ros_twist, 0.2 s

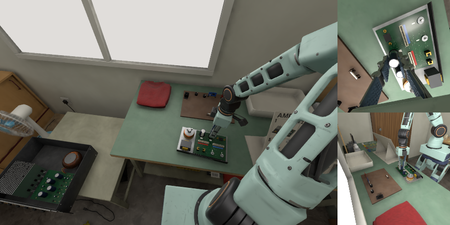R 398 -42 64, 2 3 -100, -96 26 -1, 23. Base. Camera -5 143 696, 62 7 -78, 11 -99 0

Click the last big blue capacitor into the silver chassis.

twist: {linear: {x: -0.001, y: 0.001, z: -0.039}, angular: {x: 0.00, y: 0.01, z: -0.14}}
gripper: {position: 0.012}
cmd_vel: {linear: {x: 0.000, y: 0.000}, angular: {z: 0.00}}
